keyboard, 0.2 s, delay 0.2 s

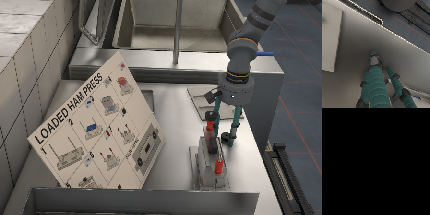R 236 690 932, 0 100 0, 95 0 -32, 54. Base. Camera 706, 3 54 84, 100 -5 0

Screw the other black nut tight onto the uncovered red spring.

> x26
